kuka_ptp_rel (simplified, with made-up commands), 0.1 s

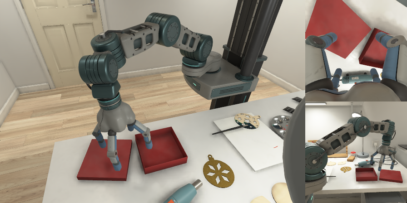R joints -33 3 56 48 -34 78 -92, 590 406 849, -11 7 -99, -90 41 13, 135, tips 0 -76 157, 77 0 157, 0 78 158, -78 0 158. Torso joints 513. Camera 604 783 1287, -22 -77 -59, -96 28 -1

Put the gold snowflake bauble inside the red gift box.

PTP_REL {A1 -2.23, A2 0.34, A3 -3.05, A4 5.75, A5 3.25, A6 -2.65, A7 0.23}
GRIP(113.5)
SET_thumb({thumb_x 0.0, thumb_y 2.7, thumb_z 0.1})
SET_index({index_x -3.1, index_y 0.0, index_z 0.0})
SET_middle({middle_x 0.0, middle_y -1.8, middle_z 0.1})
SET_ring({ring_x 2.9, ring_y 0.0, ring_z 0.1})
SET_torso({t1 2.1})
